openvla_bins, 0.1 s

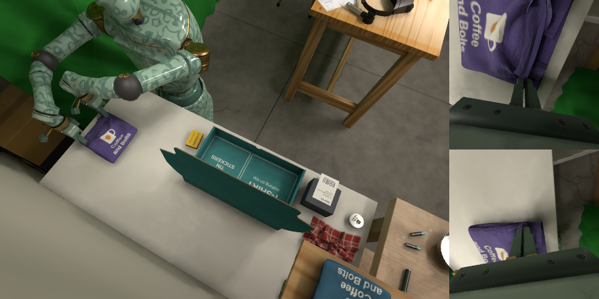R -629 -39 1138, 20 49 85, -86 -34 39, 2. L -558 -163 1188, 20 49 85, -86 -32 39, 6. Base. Camera 1864, 2 -39 -92

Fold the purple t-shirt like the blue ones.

128 129 129 128 128 128 0 128 129 128 128 128 128 17 128 128 128
